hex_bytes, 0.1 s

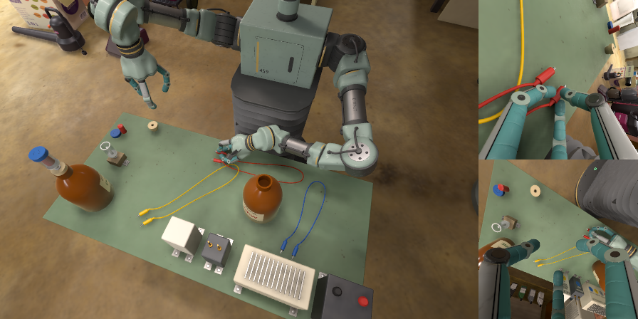R -279 540 548, 0 100 0, 94 0 -34, 66, tips 0 -41 147, 35 20 146, -35 21 147. L -92 835 524, -73 65 19, -63 -76 16, 11, tips 0 12 147, 14 -5 146, -14 -5 146. Base. Camera 850, -3 86 50, 100 3 0

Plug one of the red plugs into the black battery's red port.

80080080080080080089B8008008008008008008008008007FD81D7ED800800800F1A80080B7F17E580D7F581A80E7F5800800800
